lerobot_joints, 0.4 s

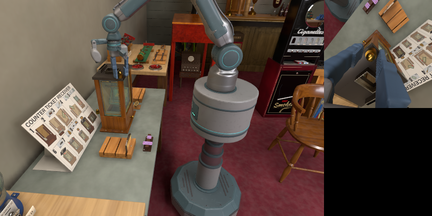R joints 0 28 99 0 52 67, 584 3 363, 0 0 -100, 92 39 0, 35. Torso joints 243. Base. Camera 414 949 743, -6 -85 -52, -100 5 2
{"j1.pos": -0.4, "j2.pos": 28.3, "j3.pos": 98.9, "j4.pos": 0.0, "j5.pos": 52.5, "j6.pos": 67.3, "grip.pos": 38, "t1.pos": 243.2, "forward.pos": 0.0, "left.pos": 0.0, "turn_left.pos": 0.0}

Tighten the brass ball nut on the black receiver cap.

{"j1.pos": -1.3, "j2.pos": 27.2, "j3.pos": 100.9, "j4.pos": 0.1, "j5.pos": 51.5, "j6.pos": 16.3, "grip.pos": 38, "t1.pos": 243.2, "forward.pos": -0.1, "left.pos": -0.1, "turn_left.pos": 0.0}
